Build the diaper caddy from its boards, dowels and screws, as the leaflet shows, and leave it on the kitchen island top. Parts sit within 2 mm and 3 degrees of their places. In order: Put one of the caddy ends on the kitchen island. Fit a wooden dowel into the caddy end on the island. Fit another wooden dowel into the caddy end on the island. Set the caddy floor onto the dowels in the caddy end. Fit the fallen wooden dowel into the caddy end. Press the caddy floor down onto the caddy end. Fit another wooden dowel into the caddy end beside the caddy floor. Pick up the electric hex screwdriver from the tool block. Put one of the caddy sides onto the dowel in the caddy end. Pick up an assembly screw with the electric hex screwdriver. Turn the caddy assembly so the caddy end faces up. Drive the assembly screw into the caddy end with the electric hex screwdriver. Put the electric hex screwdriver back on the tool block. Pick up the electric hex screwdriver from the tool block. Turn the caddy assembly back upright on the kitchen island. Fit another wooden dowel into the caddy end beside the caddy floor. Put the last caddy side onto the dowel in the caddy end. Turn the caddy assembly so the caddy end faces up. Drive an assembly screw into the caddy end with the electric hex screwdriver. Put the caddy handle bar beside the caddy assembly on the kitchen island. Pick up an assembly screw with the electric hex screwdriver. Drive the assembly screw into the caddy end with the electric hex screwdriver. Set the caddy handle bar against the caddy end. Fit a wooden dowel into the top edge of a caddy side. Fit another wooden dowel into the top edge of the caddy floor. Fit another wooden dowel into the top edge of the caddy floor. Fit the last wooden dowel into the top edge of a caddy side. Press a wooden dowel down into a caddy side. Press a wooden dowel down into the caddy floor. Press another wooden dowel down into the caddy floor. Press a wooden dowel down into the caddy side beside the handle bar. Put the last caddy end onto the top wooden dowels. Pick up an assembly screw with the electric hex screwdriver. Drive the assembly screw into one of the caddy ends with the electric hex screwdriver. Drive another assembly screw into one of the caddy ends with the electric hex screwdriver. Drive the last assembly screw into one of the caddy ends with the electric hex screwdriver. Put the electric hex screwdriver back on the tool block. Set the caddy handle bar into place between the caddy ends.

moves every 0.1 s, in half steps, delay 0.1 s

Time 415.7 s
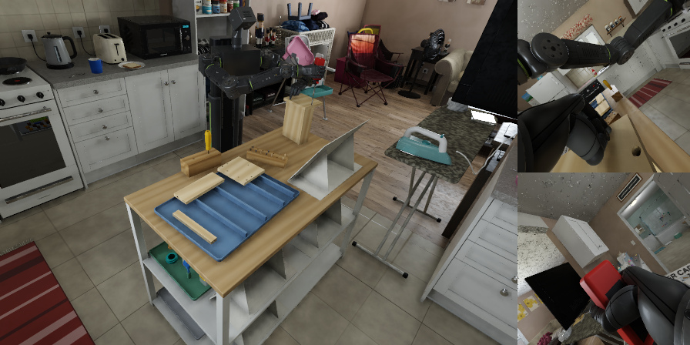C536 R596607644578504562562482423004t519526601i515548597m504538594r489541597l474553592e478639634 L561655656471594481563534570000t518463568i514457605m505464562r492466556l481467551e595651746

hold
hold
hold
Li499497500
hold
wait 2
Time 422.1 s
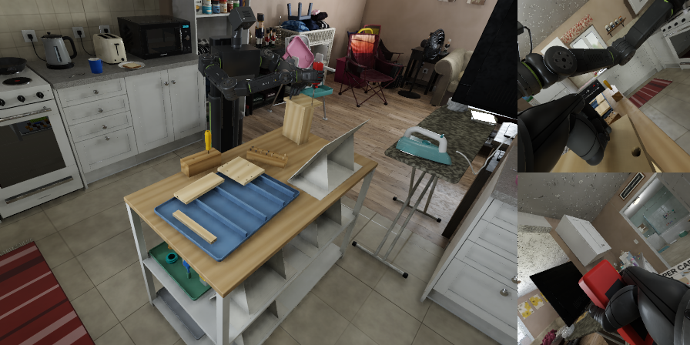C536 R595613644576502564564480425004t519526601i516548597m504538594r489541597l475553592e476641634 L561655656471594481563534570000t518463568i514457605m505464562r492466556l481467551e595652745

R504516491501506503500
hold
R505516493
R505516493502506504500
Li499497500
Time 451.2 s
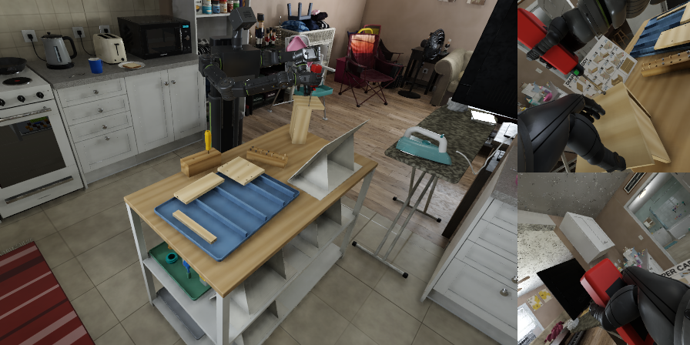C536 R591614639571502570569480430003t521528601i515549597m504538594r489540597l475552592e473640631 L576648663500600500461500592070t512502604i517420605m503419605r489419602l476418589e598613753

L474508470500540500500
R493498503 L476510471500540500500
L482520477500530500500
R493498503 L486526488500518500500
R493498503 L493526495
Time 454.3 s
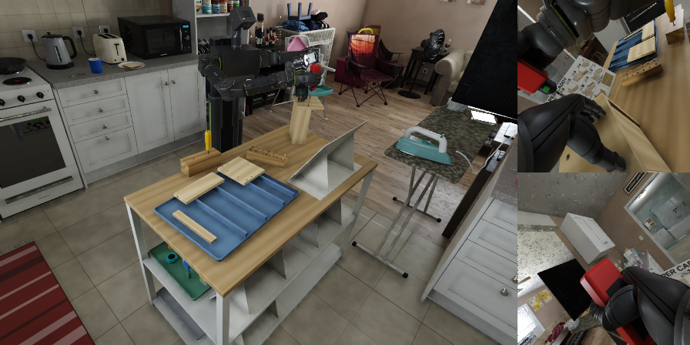C536 R590614639571502570569480430003t520528601i515549597m504538594r489540597l475552592e473641631 L571654657501600499488501599069t512502605i517421606m503419605r489419602l476418589e598616749

Lt501487501i500505500
Lt501489501i500505500m501503500
Lt501490501i500504500
Lt501492501i500503501
R500502500 Lt501494501i500502501m501502501
R500506500 Lt501495501i500501500
R500512500499500497500 Lt501497501m500501501
R499516497502500497500 Lt501495501
R501518498502500497500 Lt501496500
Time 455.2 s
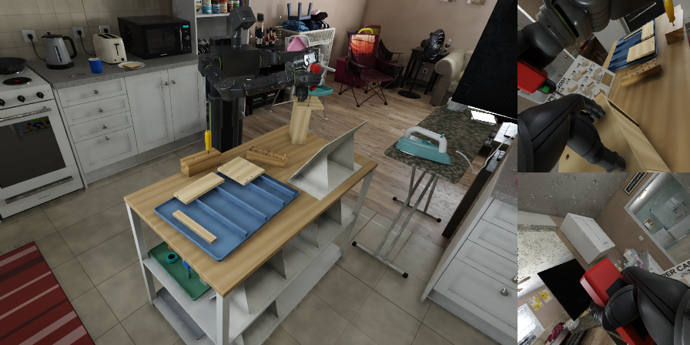C536 R590614639571501570569479430003t521528601i515549597m504538594r489540597l476552592e473642632 L571654657501600499488501599069t512502605i517421605m503420604r489419602l476418589e598616749

hold
Lt501497500i501501500
R505520493 Li501500501
Lt501498501m500501501
R505520489503506499500
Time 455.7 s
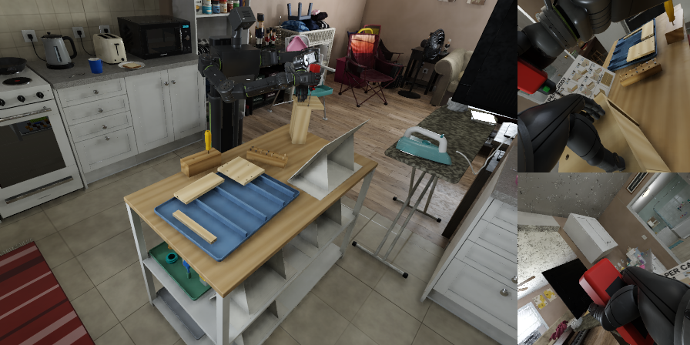C536 R589614640569501572570478433003t521527601i515549598m504538594r489541597l476552592e474645633 L571654657501600499487501599069t512502604i517420606m503419604r489419602l476418589e598616749

Li501500500
hold
Lt501493501i500503500m500502501
Lt501488501i500505501m500503501
Lt501489501
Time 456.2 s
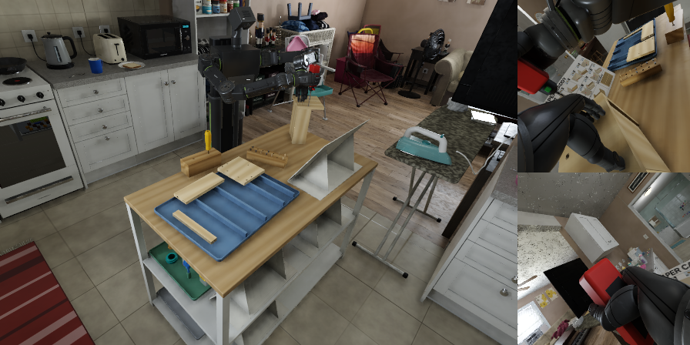C536 R589615640569501573571478433003t521527601i515549598m504538594r489541597l476552592e474646633 L571654657501600499488501599069t511501605i517421606m503419605r489419602l476418589e598616749

R508516488 Lt502490501
R508514491l502496499 Li501503500
R511514498m502493493l502495499 Lt502509499i502497499m501498500
R504502498499500502500m503493492r502494496l502494499 L504502498500500500500i502494499m502497501
Li501495499
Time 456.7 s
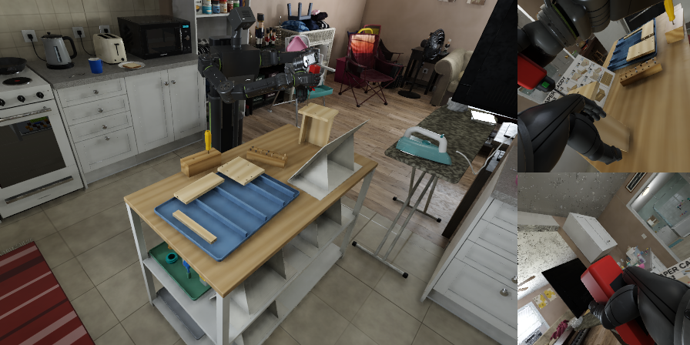C536 R591615639570500572570478432001t521529601i516549598m504537592r489540597l476552592e474645633 L572657657500600499487501599061t513495605i517422606m503421605r489419602l476418589e598617749

Ri502484492m503493492 Lt500504499m500499500
Rr502495498l504495499 Li505492499
R504498508 Li506494500
Rm502493493 Li503497500
Rt495523491m503493492r502494497 Li503498500
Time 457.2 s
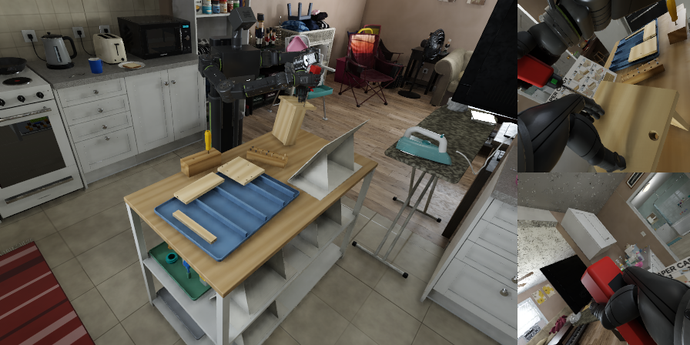C536 R590616639569503573572481433000t521530601i514549597m505536590r489537596l475549592e472643632 L572654657501600497487503599071t513502604i517418605m503419605r489419602l476418589e598616750

R497500501501500496500 Li503500500
Rm503494491 Li503502500
hold
Ri503484492 Li502504501
Li501504501
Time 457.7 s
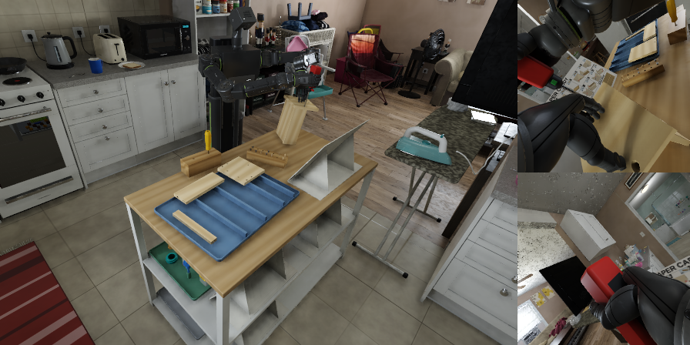C536 R590616639569502572571482432000t521530601i514549597m505536589r491538596l476549592e472643632 L572654657501600497487503599072t513502604i519416604m503419605r489419602l476418589e598616750

Li501505501
hold
Li500506501
R494498501
R490498500 L494502501i500506501
R488496499500500493500 L493502500i500507501
R485496497 L491502499
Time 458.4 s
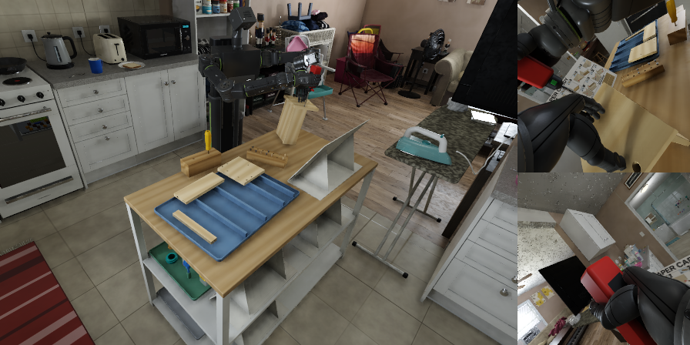C536 R589616639569503572571482432000t522530601i515549597m505536589r491538596l476549592e472643631 L571654657501600497487503599071t513502604i518417605m503419605r489419602l476418589e598616750

R483496496501498491500 L490500498
R481496496500498490500 L488500496i500506501
R481496496 L488502496
R481496496498500492500 L488502496i500506501
R482496495 L490502498
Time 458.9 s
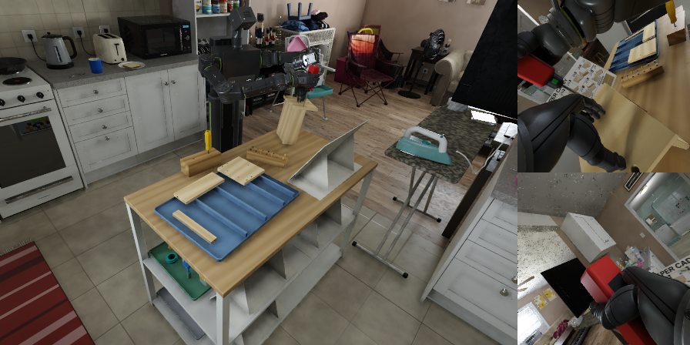C536 R587615638569500572571481432000t522530601i515549597m505536589r491538596l476549592e470645631 L570654656501600497487503599070t513502604i518420605m503419605r489419602l476418589e598616749

R483496496500500493500 L490502498i500504501
R485498497500498493500 L491502499
R488498499 L491502499
R490498500
Li500503501
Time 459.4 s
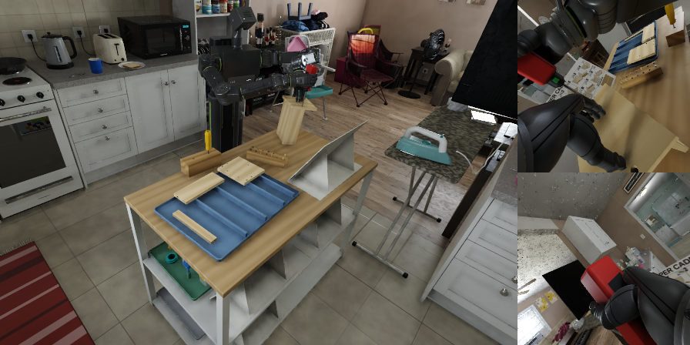C536 R584615637569498572570480432000t522530601i515549597m505536589r491538596l476549592e468647630 L568654655501600497487503599069t513502604i518421606m503419605r489419602l476418589e598616748

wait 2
Li500502500
hold
Li500501500
R496498502498500496500
R494498501499500494500 L497502501
R491498499 L493502500i501501500
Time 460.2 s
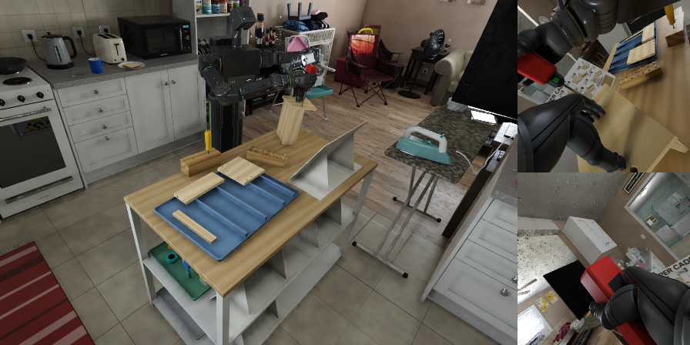C536 R584615637569497572570479432000t522530601i515549597m505536589r491538596l476549592e468647630 L568654655501600497487503599070t513502604i517420606m503419605r489419602l476418589e598616747

R487498498500500493500 L491502499
R481498496 L488502496
R479498495498500492500 L486502495
R477498494500498490500 L486502495
R477498494 L486502495
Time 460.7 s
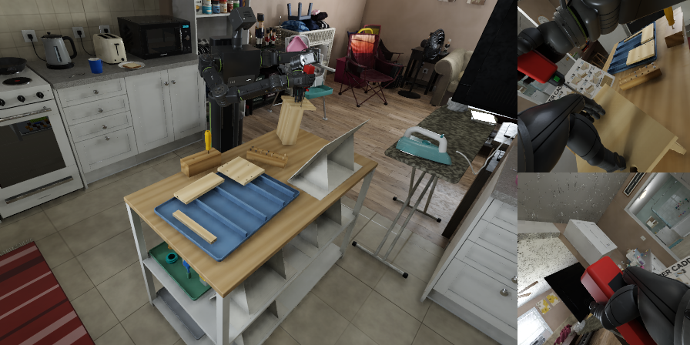C536 R581614635569495572569478432000t522530601i515549597m505536589r491538596l476549592e465650630 L566654654501600497487503599070t513502604i518420605m503419605r489419602l476418589e598615746

R477498494501498491500 L488502496
R478498492501500491500 L486502495
R478498492501500491500 L486502495
R479498495 L486504495
R479498495498500492500 L488504496
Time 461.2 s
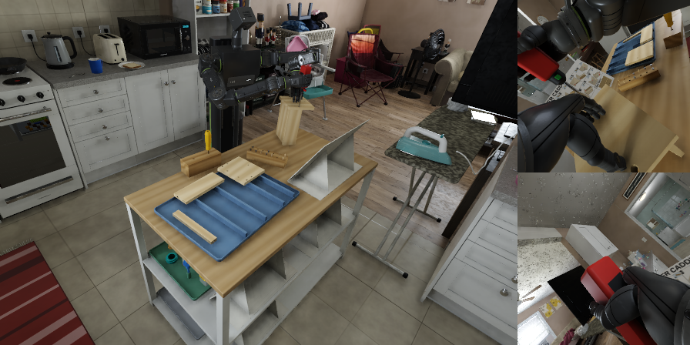C536 R576614634569491572569477431000t522530601i515549597m505536589r491538596l476549592e463653630 L563654653501600497487503599070t513502604i518420606m503419605r489419602l476418589e597615744

R482498495498498492500 L490504498t499500501
R483500496498498492500 L490504498i500500499
R485500497 L491504499i500499500
R487500498499500494500 L493506500
L496506499
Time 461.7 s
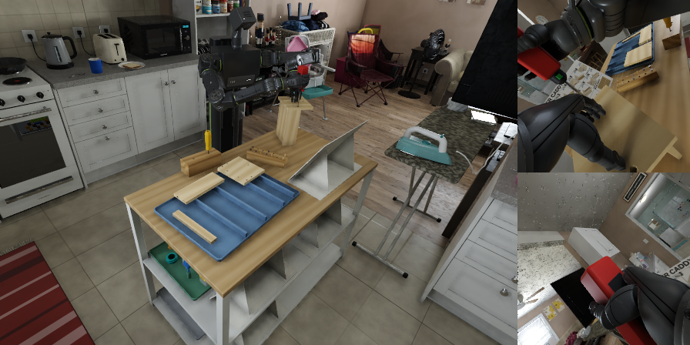C536 R573614633568488572568475431000t522530601i515549597m505536589r491538596l476549592e461656630 L562654653501600498487502599069t512501605i518420605m503419605r489419602l476418589e597615742

hold
Lt501501499
Lt502501499
hold
hold
Lt502501500
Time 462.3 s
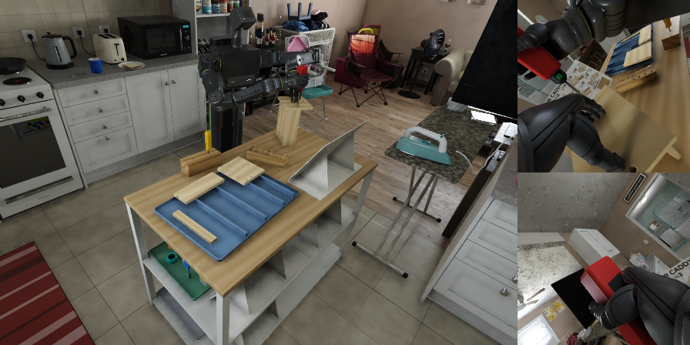C536 R573614633568488572568475431000t522530601i515549597m505536589r491538596l476549592e461657631 L561654652501600498488502599070t512502604i518420606m503419605r489419602l476418589e597615741

hold
Lt503501500
hold
L499502502
R499500504 L499498502
R501500506496500499500 L499494502
R503500507494500501500 L499488502t503501500
R502500508494500501500 L482488495500490500500t500500501
R502498508 L459494486502476501500t499500500e486476454
R500498507496500499500 L446498480502470501500t498499500e480472438
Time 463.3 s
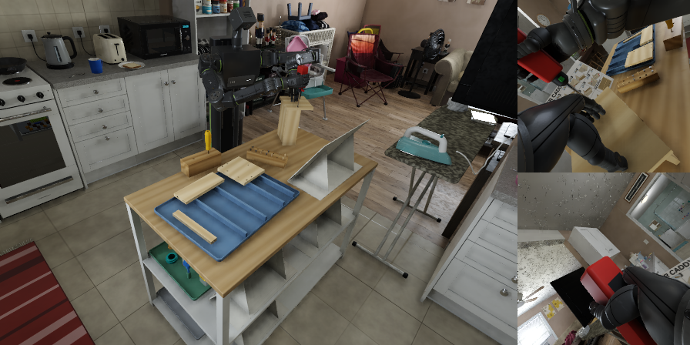C536 R574614634568490572568474432000t522530601i515549597m505536589r491538596l476549592e461656630 L559653652501600498482502598071t514503605i518420606m503419605r489419602l476418589e596613739

R498498506494500501500 L448500481502472501500e478470441
R498498506 L465504488e483476461
R502496508494500501500 L482510495500492500500e489482480
R502496508 L493514500e496492492
L498512503
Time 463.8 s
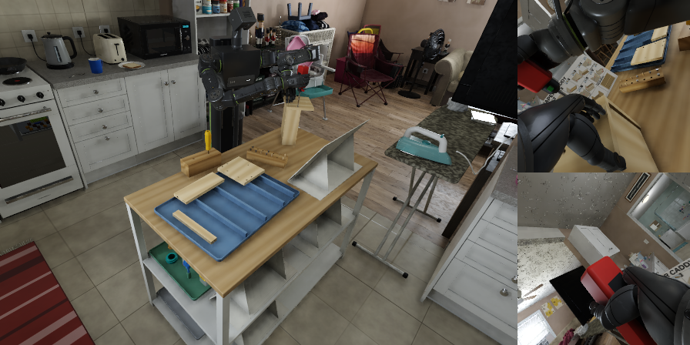C536 R574615634569493572569474432000t522530601i515549597m505536589r491538596l476549592e461654629 L552654649500600499470501595070t513502604i518420606m503419605r489419602l476418589e593608731

L498514503
L499516502502500501500
L500520500m500501501
L502522501
L502526501i499500499
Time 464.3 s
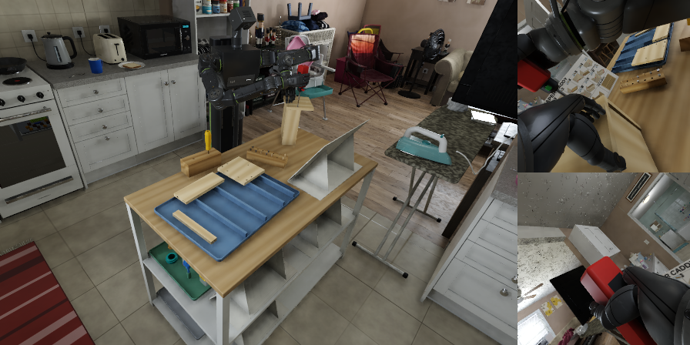C536 R574614635569493572569473432000t521530601i515549597m505536589r491538596l476549592e461654629 L552654649501600497470503595071t513502604i518419606m503418604r489419602l476418589e593608731

L500528500m500502502
L500528500
R501500498
Lm501502503
L502526501i499500501m501502504
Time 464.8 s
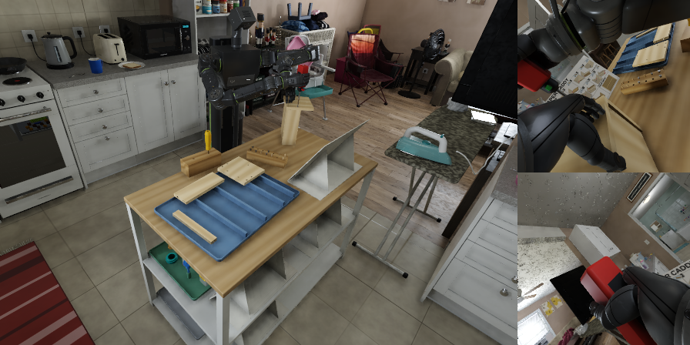C536 R574614635569493572569473432000t521530601i515549597m505536589r491538596l476549592e461654630 L552655649502600495470506595070t513502604i518419605m503419604r489419602l476418589e593609731

hold
hold
Lm501502504
Lm501502504
hold
Li500501500
hold
Li501501500
Li501500500m501502504
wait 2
R501498498 Lm500501504
R501494498
R501490498
R500488500 Lm500501504
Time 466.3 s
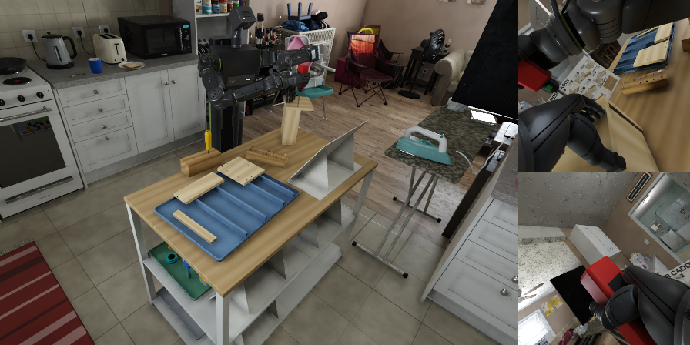C536 R574613635569493572569473432000t521530601i515549597m505536589r491538596l476549592e461654629 L552654649502600494470506595070t513502604i518420605m503419605r489419602l476418589e593609731

R500484500 L501526503
R500478500 L501524503
R499470497 L501520503
R499464497e501466488 L502516501
R499462497e501464488 L502512501
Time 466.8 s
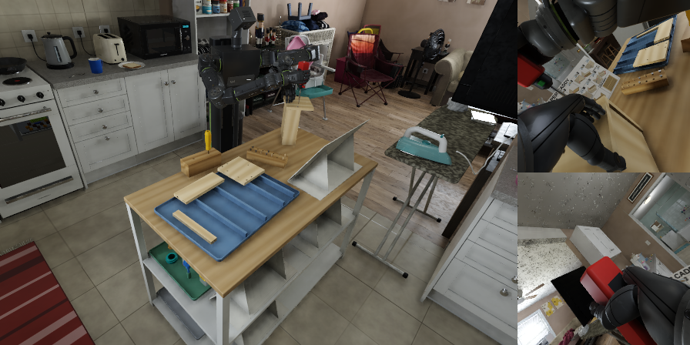C536 R574609635569493572569473433000t521530601i515549597m505536589r491538596l476550592e462650628 L552654649502600495470505595070t513502604i518420605m504420606r489419602l476418589e593609732

R500460500e500464490 L499506502
R500468500e502472494 L499500502m500500502
Re502484497 L499490502m500500501e494482498
L499482502e493474503
L498472503m499499499e491468503
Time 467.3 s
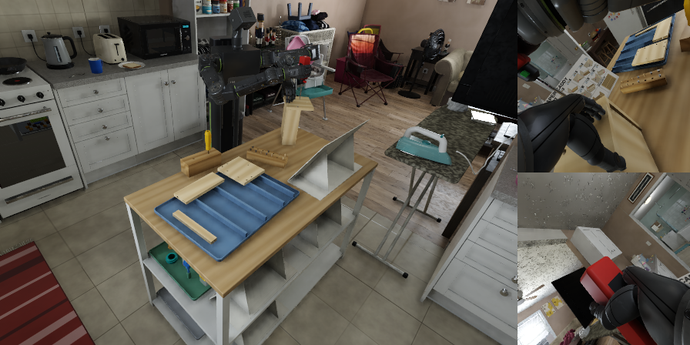C536 R575603634569493572569473432000t521530601i515549597m505536589r491538596l476550592e462645627 L552653649500600498470502595070t513502604i518420605m504420608r489419602l476418589e592606732

L497472505m500499498e492472504
L497480505m500499497e496486502
hold
hold
hold
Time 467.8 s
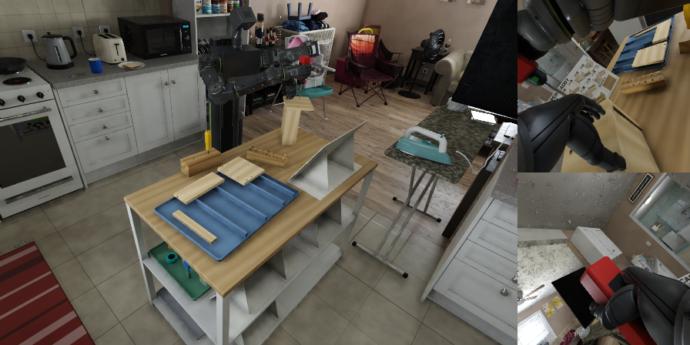C536 R575603635569493572569473432000t521530601i515549597m505536589r491538596l476550592e461645627 L552649649500600499470501595070t513502604i518420605m504419605r489419602l476418589e591603733

L497500501
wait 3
R495498504
R494498505 L499500502
L499500502
L499500502
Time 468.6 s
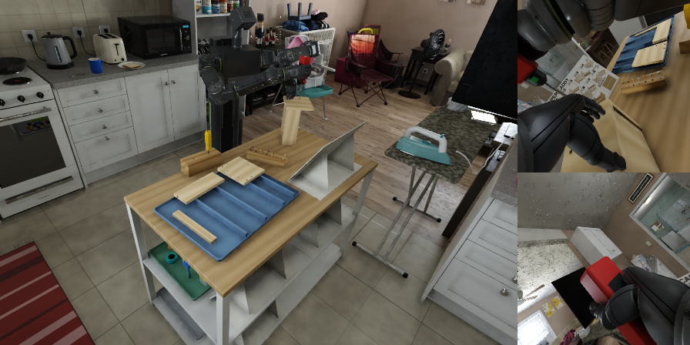C536 R574603635569493572569473432000t521530601i515549597m505536589r491538596l476550592e461645626 L552649649500600499470501595070t513502604i518420605m504419605r489419602l476418589e591603732

hold
hold
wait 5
R520496514498500506500
R545498526498502510500
R580498543497504518500e559426514
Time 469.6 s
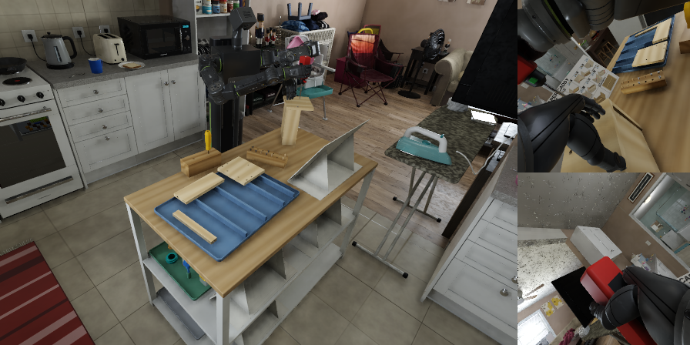C536 R577603636569495572569474433000t521530601i515549597m505536589r491538596l476550592e463642627 L552649649500600499470501595070t513502604i518420605m504419605r489419602l476418589e591603732

R599498547496508519500e571412525
R590494521497512515500e567426529
R560494481497518505500e549456524
R507496434497522498500e506486502
R461500402496524492500e465504481
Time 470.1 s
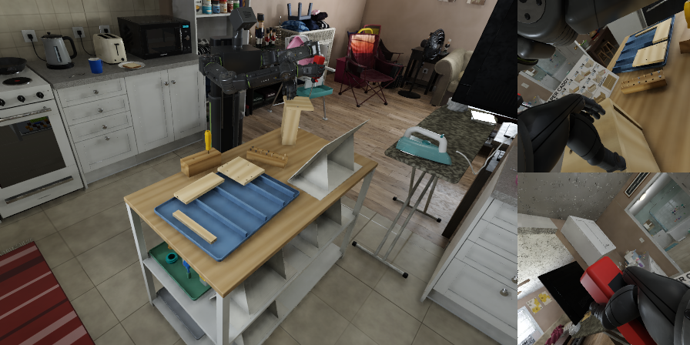C536 R594603637575501567565478427000t521530601i515548596m505536589r491538596l476550592e474630631 L553649649500600499470501595070t513502604i518420605m504419605r489419602l476418589e591603732

R425506390496524492500e430504464
R410510391496524492500e414500460
R403512401493524495500e401472461 Le499502497
R398514408492524497500e395446466 Le499504497
R392514413491524499500e392434474
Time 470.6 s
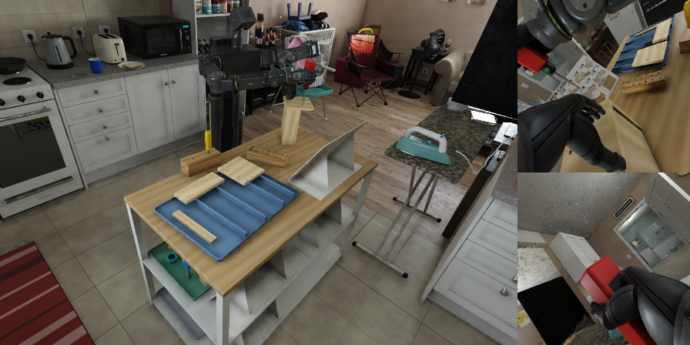C536 R577606613585499552550472418000t521530601i515548596m505536589r491538596l476550592e455626623 L552649649500600499470501595070t513502604i518420605m504419605r489419602l476418589e591603733

R387514417491526499500e396446482
R385514420490528500500e400458489
R385514423491528503500e403466496
R385514423491530503500e406470503
R384512425491532503500
